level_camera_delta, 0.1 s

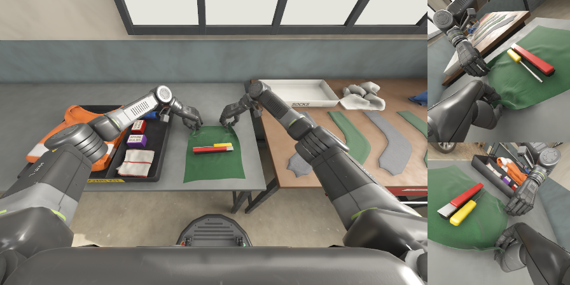R 81 548 488, -1 100 1, -100 -1 0, 1, tips 17 46 119, 21 61 123, 4 63 123, -13 63 121, -28 65 109. L -102 547 469, 1 100 0, -100 1 -9, 0, tips 17 -49 117, 21 -61 124, 4 -62 123, -12 -61 122, -28 -63 109. Base. Head 0 52. Camera 561, 0 82 57, 100 0 0

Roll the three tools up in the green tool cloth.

R502502500500500499499t500499501i500496499m500497500r500497500l500497500 L500504500500500501500t500504503i500507499m500503500r500504500l500504500
